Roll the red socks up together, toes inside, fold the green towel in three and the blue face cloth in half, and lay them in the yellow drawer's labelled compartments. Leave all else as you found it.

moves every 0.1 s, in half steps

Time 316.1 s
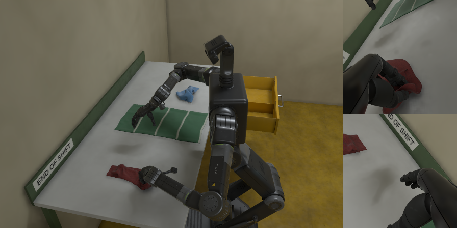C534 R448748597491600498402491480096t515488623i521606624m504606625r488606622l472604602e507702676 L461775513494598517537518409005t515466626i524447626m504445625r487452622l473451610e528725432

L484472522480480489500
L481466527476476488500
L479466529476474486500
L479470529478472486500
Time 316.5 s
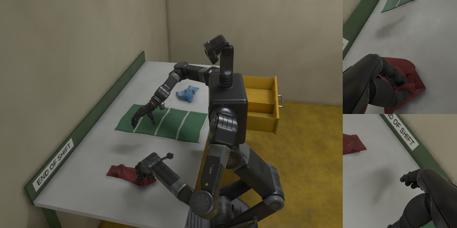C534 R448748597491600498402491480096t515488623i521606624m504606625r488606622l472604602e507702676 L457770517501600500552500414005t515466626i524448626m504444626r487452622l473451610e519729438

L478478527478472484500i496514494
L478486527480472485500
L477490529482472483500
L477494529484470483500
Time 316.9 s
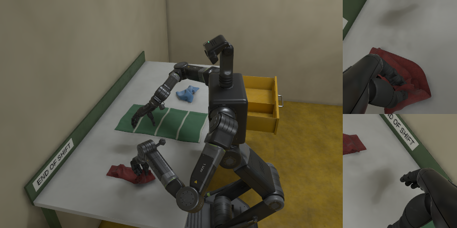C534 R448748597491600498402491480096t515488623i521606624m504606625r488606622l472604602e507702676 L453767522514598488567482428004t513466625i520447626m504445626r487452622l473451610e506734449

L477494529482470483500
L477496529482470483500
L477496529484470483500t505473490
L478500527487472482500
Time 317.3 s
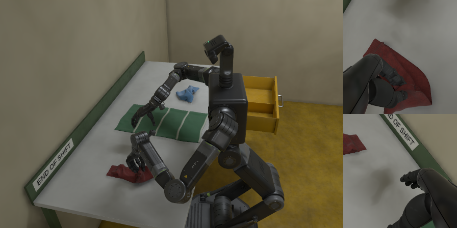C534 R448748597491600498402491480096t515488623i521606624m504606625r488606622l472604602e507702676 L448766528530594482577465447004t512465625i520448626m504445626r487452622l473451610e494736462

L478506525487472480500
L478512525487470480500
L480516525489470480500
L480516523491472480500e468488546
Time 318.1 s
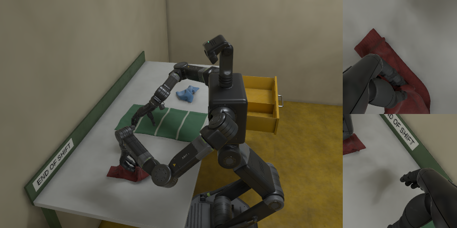C534 R448749597491600498402491480096t515488623i521606624m504606625r488606622l472604602e507703676 L441771537560579486577439482004t512465625i520448626m504445626r487452622l473451610e482732480

hold
hold
hold
hold
L503500496
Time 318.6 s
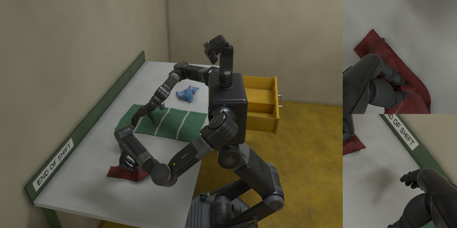C534 R448748597491600498402491480096t515488623i521606624m504606625r488606622l472604602e507702676 L441771537560579487577439482004t512465625i520448626m504445626r487452622l473451610e481732480

hold
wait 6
Lt505483493i500506497m500502498r499495501l499495500
Lt504499498i501492500m500492500r500489500l498484501
Lt503511499i501483500m500486500r499480500l499477500
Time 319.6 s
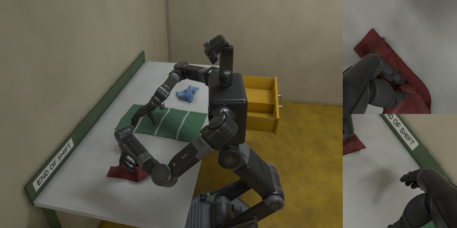C534 R448748597491600498402491480096t515488623i521606624m504606625r488606622l472604602e507702676 L441771537560579487577439482006t513464624i521445626m504442625r487448622l472446610e482733480

Lt503514500i500481500m500486500r500484500l500484500
Lt501515501i500486499m500490500r501491499
Lt500506500i500495499m500496500r501493500l501495499
hold
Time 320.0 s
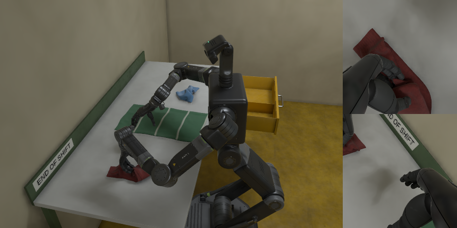C534 R448748597491600498402491480096t515488623i521606624m504606625r488606622l472604602e507702676 L441771537560579487577438482036t515479625i521427625m504428625r488432621l472429610e482733480

Lt500499500r500496500
L500498500
L498498500
L498498500498498500500
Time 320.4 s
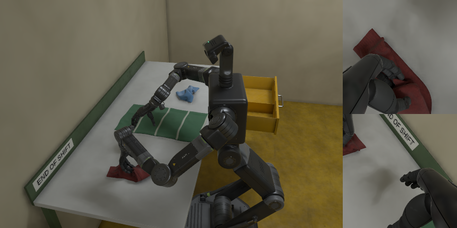C534 R448748597491600498402491480096t515488623i521606624m504606625r488606622l472604602e507702676 L441771537560579487577438482035t515478624i521428625m504428625r488428621l472426609e481732480

L498498500
L498498500
L496498499
L494496501501500504500
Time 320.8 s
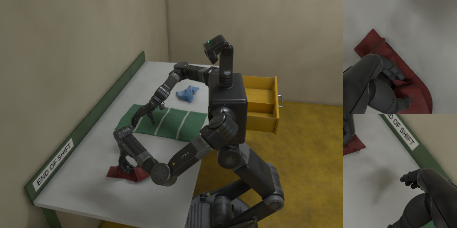C534 R448748597491600498402491480096t515488623i521606624m504606625r488606622l472604602e507702676 L440771537560579487577438483035t515478625i521428625m504428625r488428621l472426609e481732481

L491492503501500506500t500503500i500498500m500498500r500497500l500497500
L483484503502500512500t500508500i500492500m500492500r500491500l500492500
L477474504505500521500t500509500i500491500m500491500r500490500l500491500
L479458503507500530500t500507500r500493500l500493500
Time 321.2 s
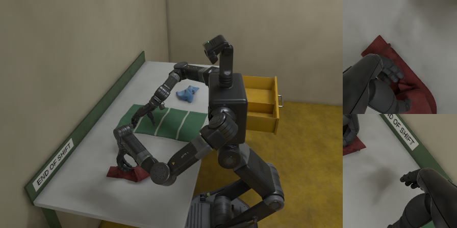C534 R448748597491600498402491480096t515488623i521606624m504606625r488606622l472604602e507702676 L436769538553584488582446482047t515484625i521422625m504422626r488421621l472419609e480731481

L490444500509500536500
L504436499510502538500
L517438495510504536500
L528452488509508530500
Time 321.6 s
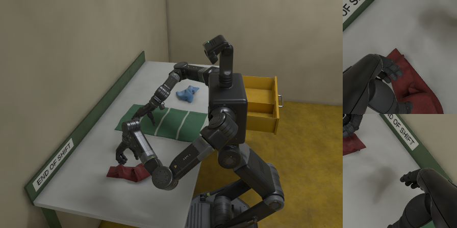C534 R448748597491600498402491480096t515488623i521606624m504606625r488606622l472604602e507702676 L435757538529595493593470478053t515487625i521419625m504419625r487418621l472416609e483731473

L537468482510516526500
L545484475512522524500
L551494470513526522500
L556498468513530522500
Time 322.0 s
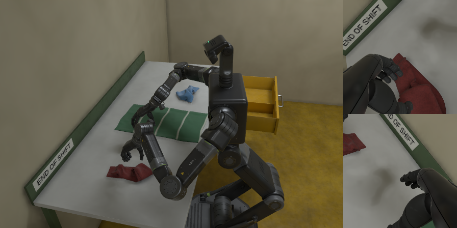C534 R448748597491600498402491480096t515488623i521606624m504606625r488606622l472604602e507702676 L443753533510599499592490463053t515487625i521419625m504419625r488418621l472416609e493732459

L555500470513530522500
L555500470513528520500
L556500468511528520500
L553500470511528520500
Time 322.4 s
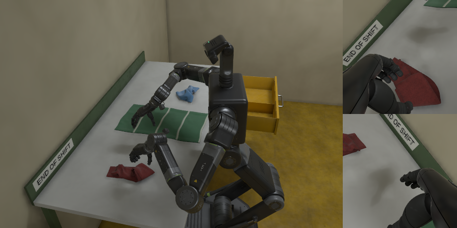C534 R448748597491600498402491480096t515488623i521606624m504606625r488606622l472604602e507702676 L453753527495600506583508445053t515487625i521419625m504419625r488418621l472416609e509729443

L549500473511526520500
L536500479508520515500
L524500488505514509500
L511500496504508503500
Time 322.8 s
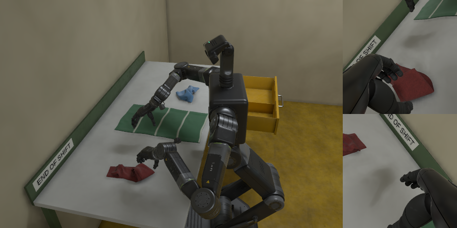C534 R448748597491600498402491480096t515488623i521606624m504606625r488606622l472604602e507702676 L461753523485598513572520434053t515487625i521419625m504419625r488418621l472416609e522720432

L504500499502502500500
hold
L500498502
hold
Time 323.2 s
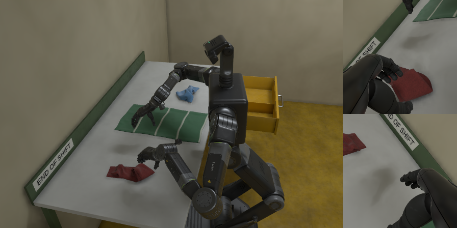C534 R448748597491600498402491480096t515488623i521606624m504606625r488606622l472604602e507702676 L461753523485598514571521433053t515487625i521419625m504419625r488418621l472416609e523719431

hold
hold
hold
L500498502
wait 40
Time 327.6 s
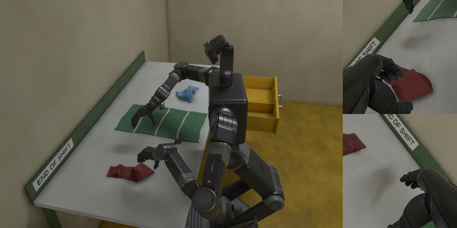C534 R448748597491600498402491480096t515488623i521606624m504606625r488606622l472604602e507702676 L461753523485598514571521433053t515487625i521419625m504419625r488418621l472416609e522720431

L497512508500498500500
L493528517500496500500
L487550530500492500500
L482568538500488502500
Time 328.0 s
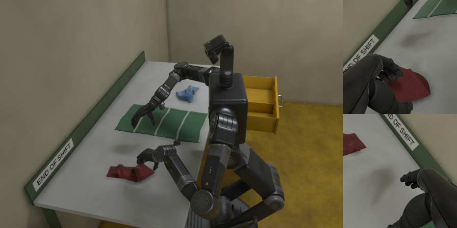C534 R448748597491600498402491480096t515488623i521606624m504606625r488606622l472604602e507702676 L459761528485598514574521436053t515487625i521419625m504419625r488418621l472416609e521727435

L482576536500488502500
L488572526500490500500
L496552514
L499534506
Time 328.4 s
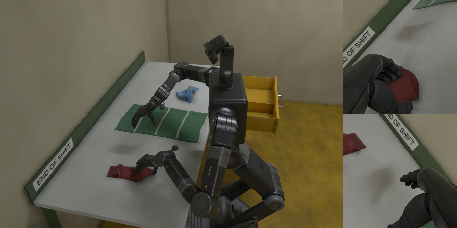C534 R448748597491600498402491480096t515488623i521606624m504606625r488606622l472604602e507702676 L457774532484598513578521440053t515487625i521419625m504419625r488418621l472416609e523739443

L500514500500500502500
L500504500
hold
L502500500
Lm500499500
hold
Lt500501500
L500502500
L500502502t500497500i500503500m500503500r500503500l500503500
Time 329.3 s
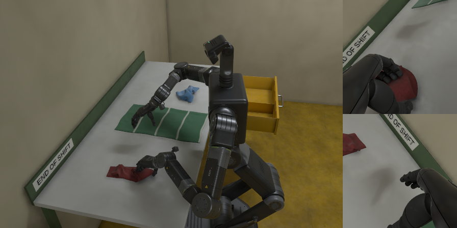C534 R448748597491600498402491480096t515488623i521606624m504606625r488606622l472604602e507702676 L457776532483598513577521440053t515487624i521419625m504418625r488418621l472416609e524739444

L497502504t500492500i500508500m500509500r500508500l500509500
L493502505t500488500i500512500m500512500r500512500l500512500
L491502507t500489500i500512500m500512500r500512500l500512500
L491502509t500489500i500511500m500513500r500512500l500512500
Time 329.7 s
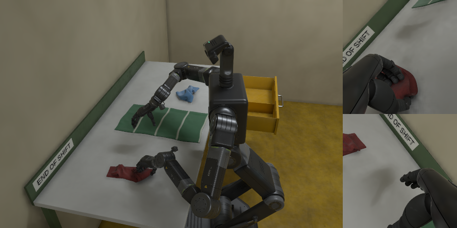C534 R448748597491600498402491480096t515488623i521606624m504606625r488606622l472604602e507702676 L455776533483598513577521440033t515477625i521430625m504429626r488429622l472428609e523740445

L493500509t500490500i500511500m500513500r500512500l500512500
L493500507t500489500i500505500m500506500r500505500l501505500
L493502505t500496500i500505500m500506499r500506500l501504500
L493504505t500495499i500505500m500507499r500506500l500505500
